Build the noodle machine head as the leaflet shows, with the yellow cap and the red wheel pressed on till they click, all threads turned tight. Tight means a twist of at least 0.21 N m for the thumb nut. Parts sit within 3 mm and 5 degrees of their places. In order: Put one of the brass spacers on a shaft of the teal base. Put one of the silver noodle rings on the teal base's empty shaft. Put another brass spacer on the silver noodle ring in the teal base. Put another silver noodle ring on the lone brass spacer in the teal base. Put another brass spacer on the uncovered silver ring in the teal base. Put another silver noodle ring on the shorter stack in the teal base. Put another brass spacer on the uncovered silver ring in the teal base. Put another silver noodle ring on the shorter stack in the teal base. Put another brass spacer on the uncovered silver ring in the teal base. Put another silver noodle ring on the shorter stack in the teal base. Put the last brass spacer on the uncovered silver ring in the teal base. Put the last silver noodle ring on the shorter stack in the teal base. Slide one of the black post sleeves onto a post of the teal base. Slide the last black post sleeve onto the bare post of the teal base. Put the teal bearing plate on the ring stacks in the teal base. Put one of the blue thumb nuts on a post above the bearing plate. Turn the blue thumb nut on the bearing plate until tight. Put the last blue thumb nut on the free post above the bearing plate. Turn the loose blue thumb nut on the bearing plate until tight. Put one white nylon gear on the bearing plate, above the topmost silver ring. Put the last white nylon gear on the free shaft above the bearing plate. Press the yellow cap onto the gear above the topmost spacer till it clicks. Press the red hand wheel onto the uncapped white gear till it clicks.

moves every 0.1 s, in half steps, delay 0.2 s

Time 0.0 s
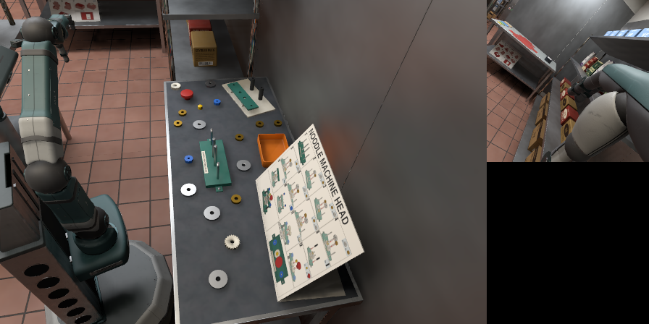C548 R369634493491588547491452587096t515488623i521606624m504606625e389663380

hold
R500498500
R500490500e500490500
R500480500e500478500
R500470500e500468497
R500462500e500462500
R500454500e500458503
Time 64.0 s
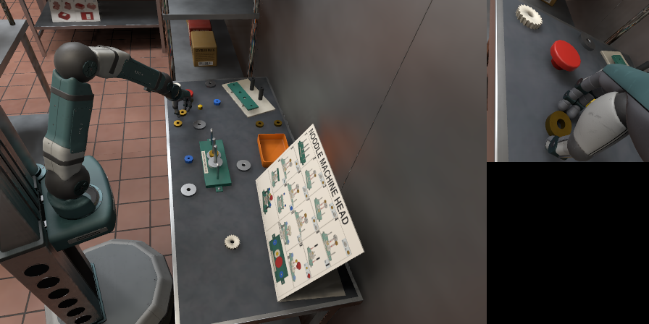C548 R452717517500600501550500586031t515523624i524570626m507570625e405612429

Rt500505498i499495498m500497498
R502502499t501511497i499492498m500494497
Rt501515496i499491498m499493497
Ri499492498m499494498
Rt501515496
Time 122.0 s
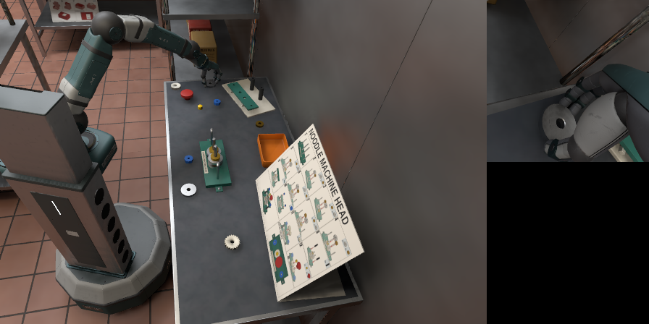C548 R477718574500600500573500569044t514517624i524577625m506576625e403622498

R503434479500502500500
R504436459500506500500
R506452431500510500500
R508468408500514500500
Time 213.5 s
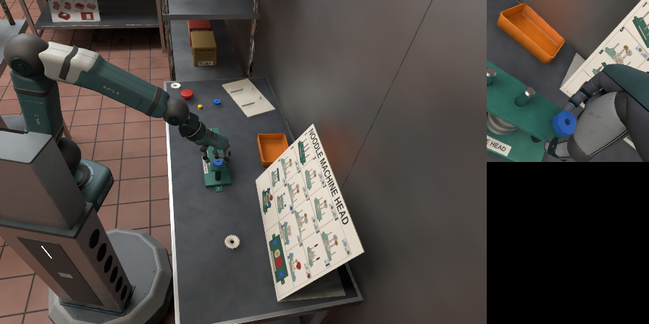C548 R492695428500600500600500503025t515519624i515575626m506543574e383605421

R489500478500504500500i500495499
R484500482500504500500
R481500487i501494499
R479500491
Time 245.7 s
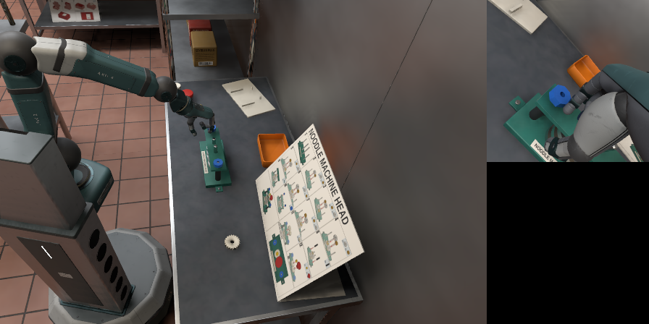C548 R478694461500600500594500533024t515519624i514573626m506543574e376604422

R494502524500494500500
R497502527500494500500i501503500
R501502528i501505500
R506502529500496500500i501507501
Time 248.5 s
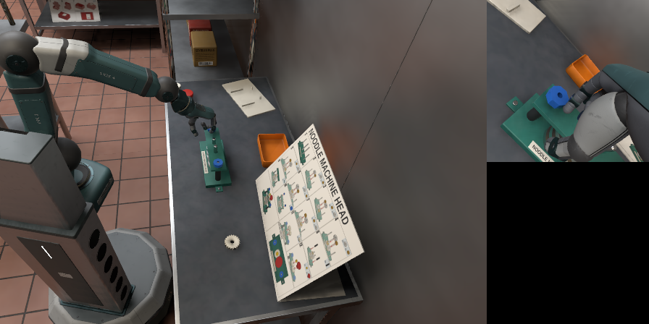C548 R479694461500600500595500533024t515519624i515574625m506544574e377604422

R487500519498494501500
R491500523500494500500i500501500
R497502527500494500500
R502502527500494500500i500504501
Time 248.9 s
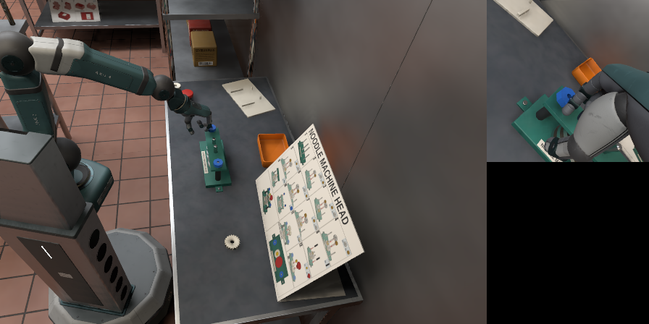C548 R475694464500600500593500536022t515519624i515570625m506544574e375604421

R505502527500494500500i500506501
R511502528i500508501
R518500524500496500500i499508501
R527500519500498500500i499509501
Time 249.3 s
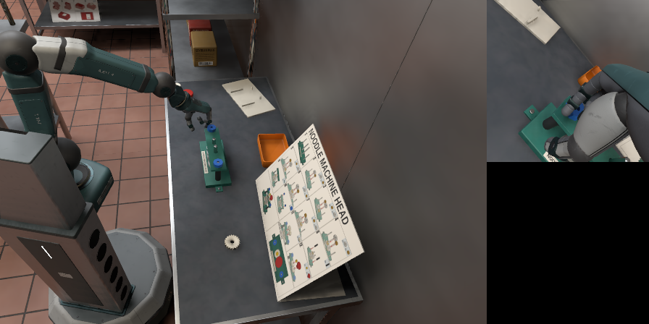C548 R475694469500600500592500540022t515519624i516569625m506544574e376604422

R532500509500502500500i499507501
R530500495500504500500i499500500
R525500483500506500500i500497499
R513500478500506500500
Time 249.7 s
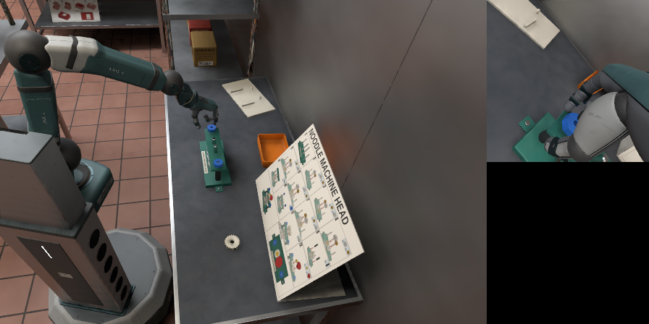C548 R481694472500600500592500540026t515520624i515578626m506544574e382605424

R500500476500506500500i500498500
R496498477500506500500
R498500476i500497500
R498500476500504500500i500495499
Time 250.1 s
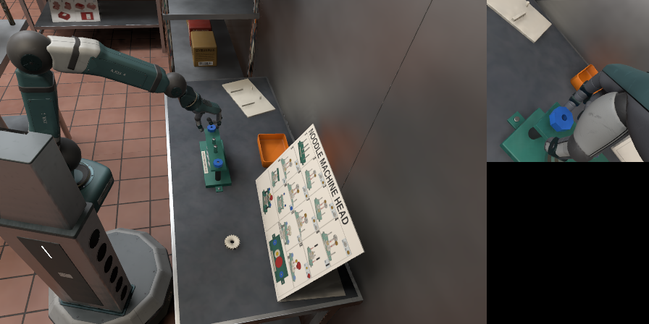C548 R483694467500600500593500536026t515519624i515578626m506544574e383605424

R495500478500504500500i500493499
R489500481
R484500485500502500500i501494500
R482500492i501494500
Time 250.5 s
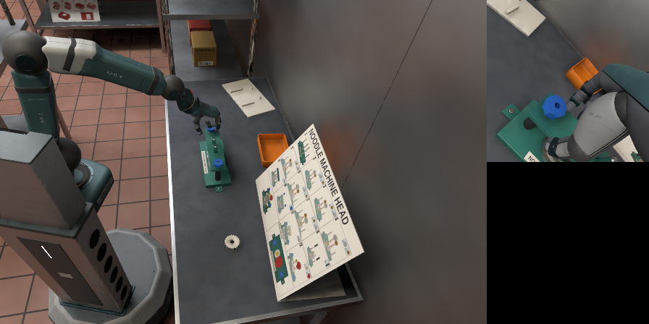C548 R483694463500600500594500533026t515519624i514577625m506544574e381605423

R480500499i501497500
R480500504500496500500
R481500509
R482500513500496500500
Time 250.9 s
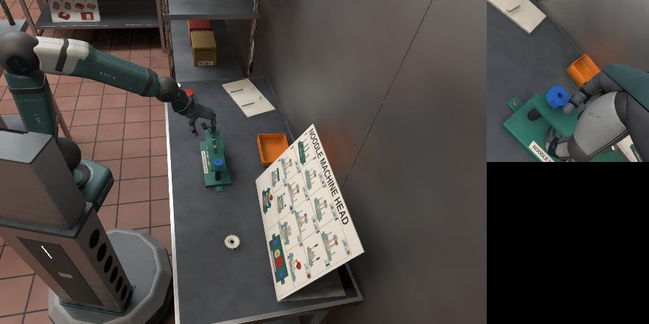C548 R479694461500600500594500533024t515519624i515573625m506543574e377604422

R487500519500494500500i501500500
R491500523498494501500
R495502525498494501500i500503500
R502502527500494500500i500504500
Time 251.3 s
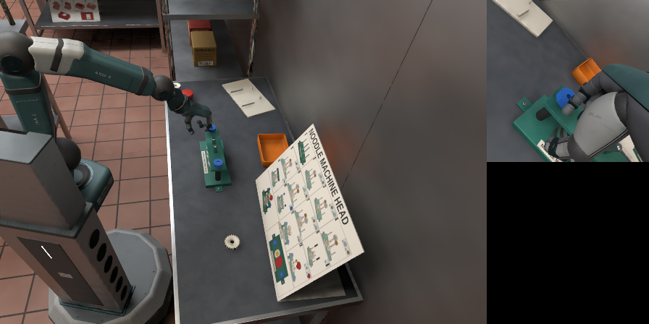C548 R475694464500600500593500536022t515519624i516570625m506543574e375604421

R506500529500494500500i499506501
R511500528i499508501
R515502524500496500500i499509501
Ri499509501
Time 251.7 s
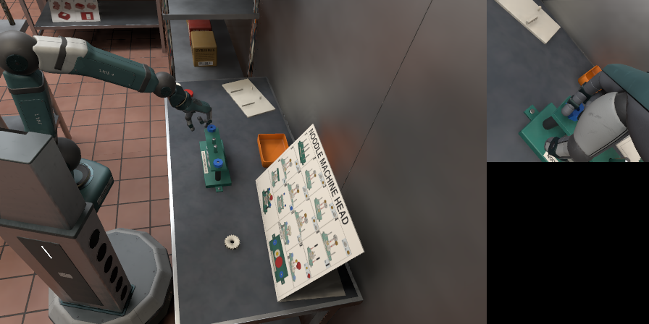C548 R475694469500600500592500540022t515519624i516569625m506543574e377604422

R505500506i499507501
Ri499500500
Ri500497500
R503500500
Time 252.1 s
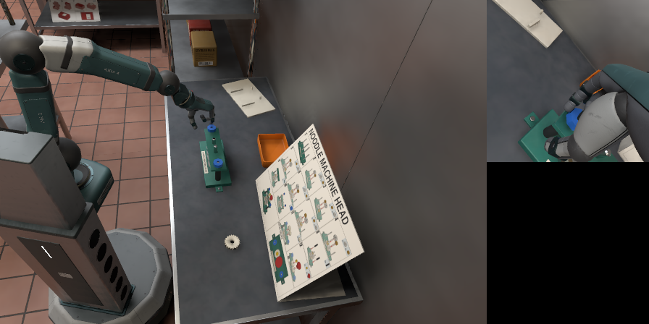C548 R477694471500600500591500541026t515520624i515578626m506544574e379604423

R515500503500502500500i500497500
R527500503
R530500495500504500500i500499500
R525500483500506500500
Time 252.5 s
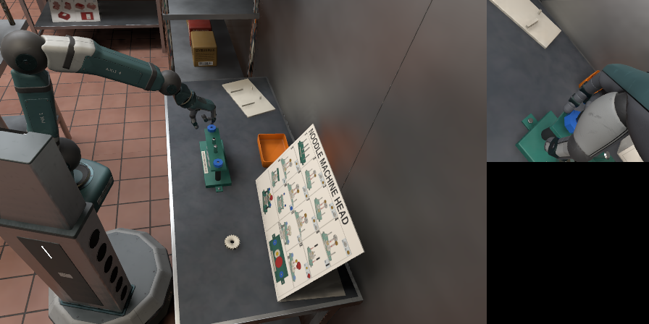C548 R480694472500600500591500540025t515519624i515575626m506544574e381604424

R512500477500506500500
R500500476502506499500
R498498476
R498498476500504500500i500497499
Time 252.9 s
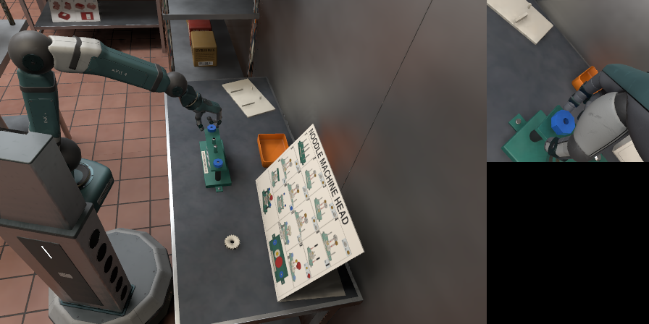C548 R484694468500600500593500537026t515519624i515576626m506544574e384605425

R498500476500504500500i500495499
R493502477500504500500i500494499
R487500482
R484500485i501494499
